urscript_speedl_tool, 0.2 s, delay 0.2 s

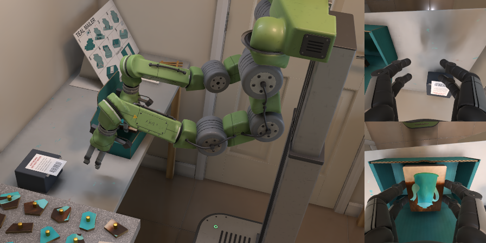R -135 1048 1355, -9 99 3, -30 0 -95, 71, tips 19 -43 146, 18 44 147, -18 43 147, -18 -44 147. L -208 1011 1113, -26 94 22, -30 14 -94, 59, tips 19 37 147, 18 -38 147, -18 -37 147, -18 38 146. Base. Camera 1135, 5 61 79, 100 -7 0

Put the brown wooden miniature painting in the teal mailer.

speedl(in_tool([0.000, -0.004, 0.092, 0.00, 0.00, 0.00]), a=5) # right
rq_move(141) # right
set_thumb([0.000, 0.000, 0.000]) # right
set_index([0.000, 0.000, 0.000]) # right
set_middle([0.000, 0.000, 0.000]) # right
set_ring([0.000, 0.000, 0.000]) # right
speedl(in_tool([0.000, 0.000, 0.000, 0.00, 0.00, 0.00]), a=5) # left
rq_move(135) # left
set_thumb([0.000, 0.000, 0.000]) # left
set_index([0.000, 0.000, 0.000]) # left
set_middle([0.000, 0.000, 0.000]) # left
set_ring([0.000, 0.000, 0.000]) # left
set_base([0.000, 0.000, 0.00])
